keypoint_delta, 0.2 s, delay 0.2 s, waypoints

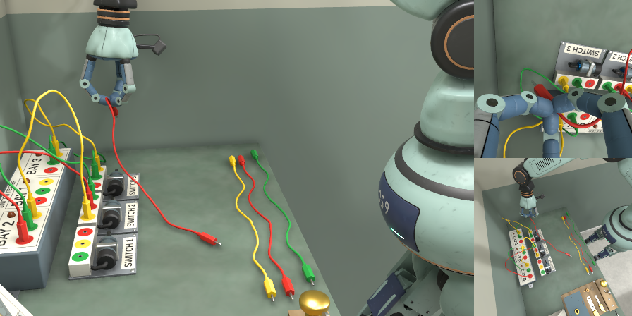R -242 340 976, -9 98 -15, -17 -16 -97, 1, tips 0 -8 130, 9 2 133, -8 2 133. Base. Camera 483, 0 42 91, 100 0 0

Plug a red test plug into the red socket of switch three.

R500516461487485434485478447t500503498i488496491m512496491 B500500499
